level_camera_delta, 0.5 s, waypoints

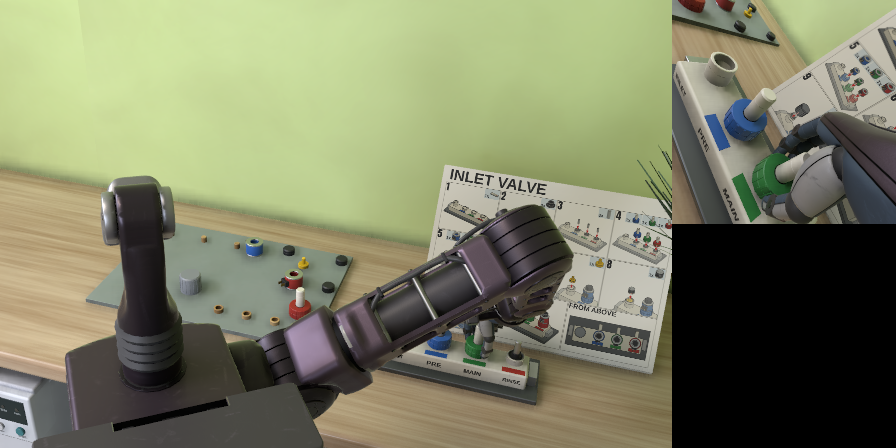R 280 818 1006, 0 100 0, -21 0 98, 32, tips 10 17 104, 21 62 105, 5 62 105, -8 34 54, -18 33 49. Base. Camera 877, 2 51 86, 100 -5 0

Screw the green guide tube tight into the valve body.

R500499501499553500482t510528491i497485496m500486495r500500497l500500496 B500500500
